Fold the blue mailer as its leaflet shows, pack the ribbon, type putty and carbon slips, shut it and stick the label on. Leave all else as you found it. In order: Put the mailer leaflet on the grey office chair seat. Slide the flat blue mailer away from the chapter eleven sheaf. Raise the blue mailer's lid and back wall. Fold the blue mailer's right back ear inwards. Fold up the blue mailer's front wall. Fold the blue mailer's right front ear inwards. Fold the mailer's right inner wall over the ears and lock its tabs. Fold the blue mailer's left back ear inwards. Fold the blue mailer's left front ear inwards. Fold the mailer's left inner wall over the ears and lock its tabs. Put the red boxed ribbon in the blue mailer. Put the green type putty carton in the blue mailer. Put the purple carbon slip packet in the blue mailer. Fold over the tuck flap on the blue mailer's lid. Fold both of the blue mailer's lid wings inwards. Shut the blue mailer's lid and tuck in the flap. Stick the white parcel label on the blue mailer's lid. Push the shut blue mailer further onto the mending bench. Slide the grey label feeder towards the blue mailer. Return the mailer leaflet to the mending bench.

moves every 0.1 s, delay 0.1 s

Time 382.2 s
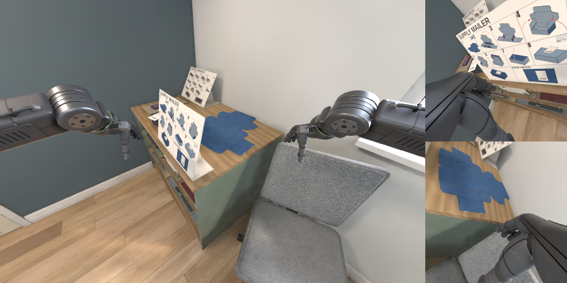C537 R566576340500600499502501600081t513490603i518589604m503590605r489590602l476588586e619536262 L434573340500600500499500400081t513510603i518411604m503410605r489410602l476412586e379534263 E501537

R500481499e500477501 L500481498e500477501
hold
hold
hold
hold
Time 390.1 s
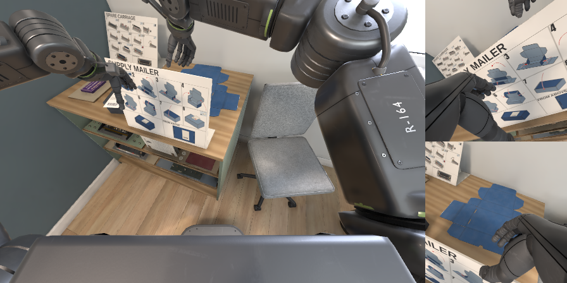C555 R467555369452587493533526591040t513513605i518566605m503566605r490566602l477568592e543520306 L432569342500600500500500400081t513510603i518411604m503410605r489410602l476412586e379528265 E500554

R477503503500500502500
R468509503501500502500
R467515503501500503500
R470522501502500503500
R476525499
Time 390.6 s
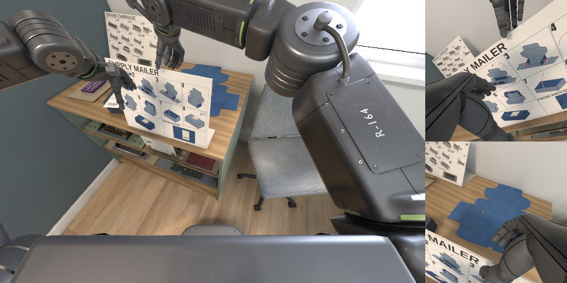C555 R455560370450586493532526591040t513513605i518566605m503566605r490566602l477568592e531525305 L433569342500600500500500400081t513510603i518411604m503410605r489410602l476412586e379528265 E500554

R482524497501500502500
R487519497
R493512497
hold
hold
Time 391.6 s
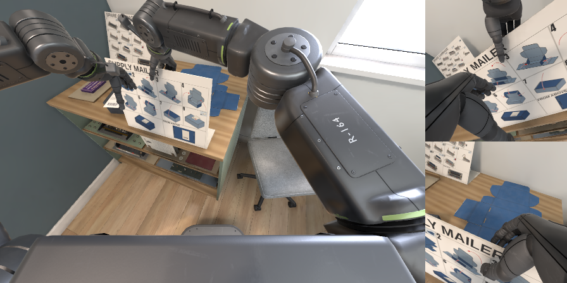C555 R449568370448585494532526591030t513518605i518560605m503561605r490560602l477564592e526530305 L433569342500600500500500400081t513510603i518411604m503410605r489410602l476412586e379528265 E500554

Rt500504500m500496500r500495500l500496500
Rt500504500i500495500m500496500r500495500l500496500
Rt500505500i500496500m500496500r500495500l500495500
Rt500505500i500495500m500496500r500494500l500495500
Rt500504500i500495500m500496500r500494500l500494500
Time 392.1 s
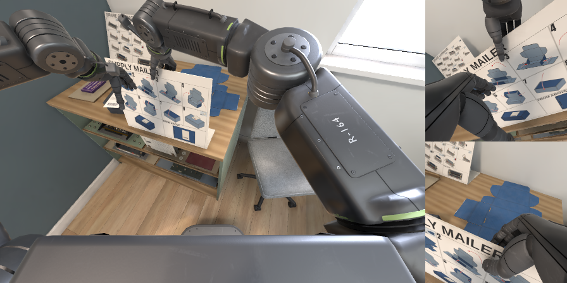C555 R449568370448585494532526591017t513524605i518553605m503555605r490552602l477556592e526530305 L433569342500600500500500400081t513510603i518411604m503410605r489410602l476412586e379528265 E500554

Rt500505500i500495500m500496500r500494500l500494500
Rt500505500i500495500m500496500r500494500l500494500
Rt500500499i500495500m500496500r500494500l500494500
Rt500499499i500495500m500496500l500494500
Rt500499500i500495500m500496501l501495500
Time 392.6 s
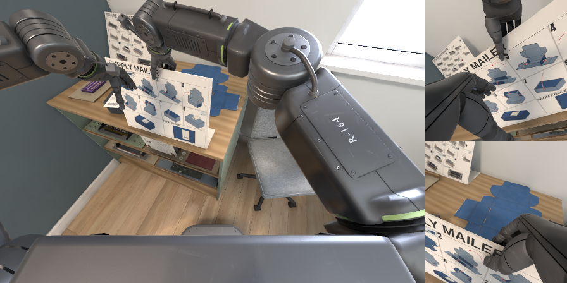C555 R449568370448585494532526591008t513526604i518546606m503549605r490543603l476547592e526530305 L433569343500600500500500400081t513510603i518411604m503410605r489410602l476412586e379528266 E500554

Ri500496500m500496500
Rm500495500
Rt500504499i500497499m500499499r500497500l500497500
Rt501513496i499494497m500498498r500496500l500496500
R502494498t502521492i499490496m500497498
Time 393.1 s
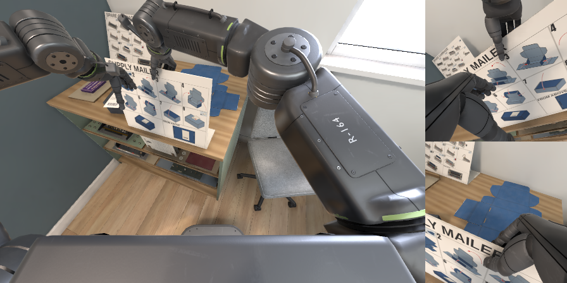C555 R449568370448585494532526591002t513528604i517540605m503544604r489541603l477542592e526530305 L433569342500600500500500400081t513510603i518411604m503410605r489410602l476412586e379528266 E500554

R502487499t503526489i499487494m500495498
R502479499t503523490i499486493r501494497
R501475498t502523490i498483492m500495498r502493496l501498499
R502479497i499483491
Rt503524489
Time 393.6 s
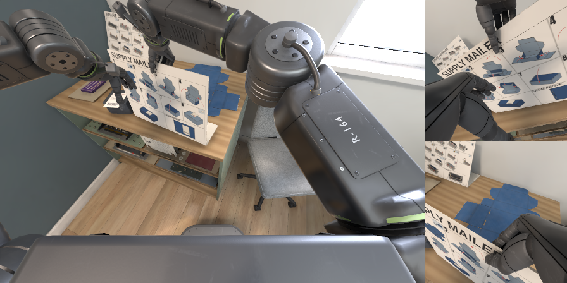C555 R449561370448585494532526591000t513530604i517541605m503541603r490539602l478539591e524527304 L433569342500600500500500400081t513510603i518411604m503410605r489410602l476412586e379528265 E500554

Ri498484492m501498499r500497498
R502498499
hold
hold
hold
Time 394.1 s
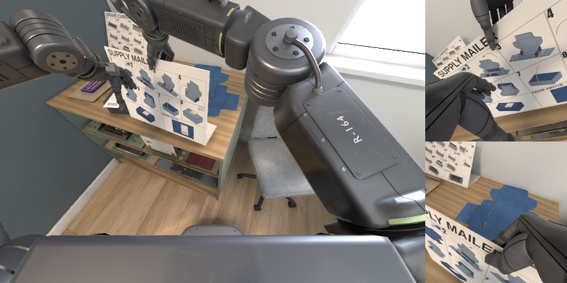C555 R449560370448585494532526591000t513530604i518541605m504541604r489540602l478539591e524527304 L433569342500600500500500400081t513510603i518411604m503410605r489410602l476412586e379528265 E500554

hold
hold
hold
R503499498
hold
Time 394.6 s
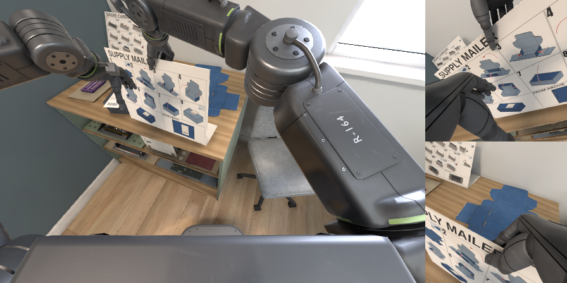C555 R449560370448585494532526591000t513530604i518541605m504541604r489539602l478539591e524527304 L433569342500600500500500400081t513510603i518411604m503410605r489410602l476412586e379528265 E500554

hold
R502498498
hold
hold
R511496496
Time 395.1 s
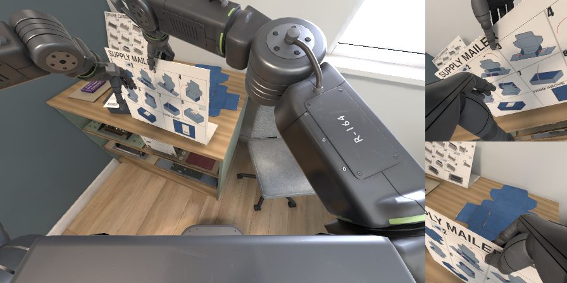C555 R449560370448585494532526591000t513530604i518541605m504541604r489539602l478539591e524527304 L433569342500600500500500400081t513510603i518411604m503410605r489410602l476412586e379528265 E500554

R523494494t501524489i497483491m500496498r502496498e529497508
R540492492
R554492491
R562493491
R565494491
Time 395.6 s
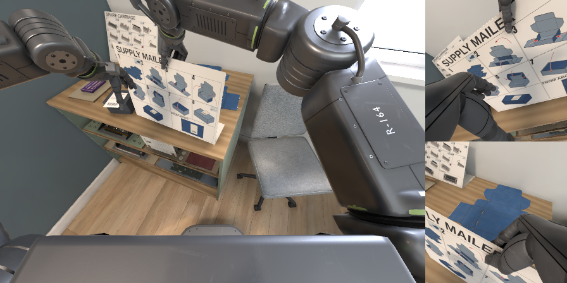C555 R465557368448585494532525591000t513530604i518540605m503541603r490540602l478539591e545524308 L433568342500600500500500400081t513510603i518411604m503410605r489410602l476412586e379528265 E500554

R564495490i497484492r500497498e563496497
R564497490e561498493
R564498491e558500490
R565499491e557503487
R565498491e555505484
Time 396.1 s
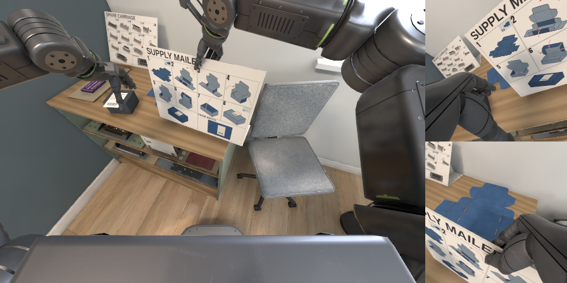C555 R492557364448585494532525591000t513530604i518540605m503541603r489540602l478539591e572523305 L432568342500600500500500400081t513510603i518411604m503410605r489410602l476412586e378528265 E500554

R565499491e553507481
R565498491e550508478
R565499491e547509476
R565498491e545510474
R565498492e542510472
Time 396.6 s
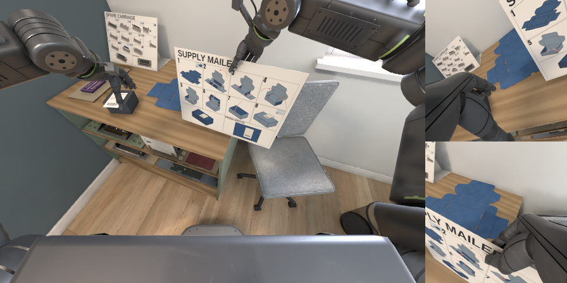C555 R520557361448585494532525591000t513530604i518540605m503541603r489540602l478539591e594527295 L432568342500600500500500400081t513510603i518411604m503410605r489410602l476412586e378528265 E500554

R564498492e539511471
R564499491e535511470
R564499491
R563499491
R563498492
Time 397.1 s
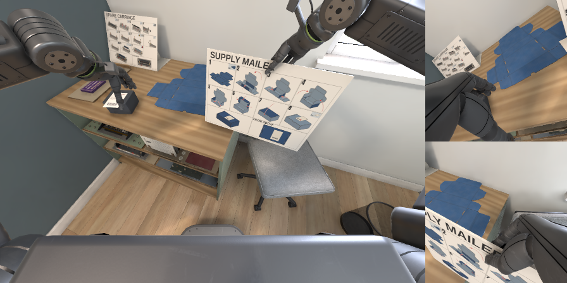C555 R547556358448585494532526591000t513530604i518540605m503541603r489540602l478539591e610532281 L432568342500600500500500400081t513510603i518411604m503410605r489410602l476412586e378528265 E500554

R563499492
R563499492
R563499491t502524489i497483491r501497499e517508474
R563499491e515507474
R562499491e512506478
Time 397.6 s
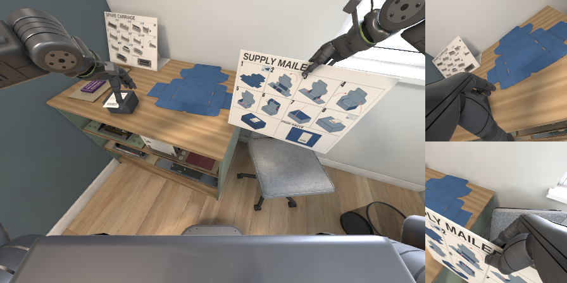C555 R575557355448585494531526591000t513530604i518540605m503541603r490540602l478539591e619537269 L432568343500600500500500400081t513510603i518411604m503410605r489410602l476412586e378528265 E500554

R562500491e510507480
R562502492
R560511492
R556520492
R549532493
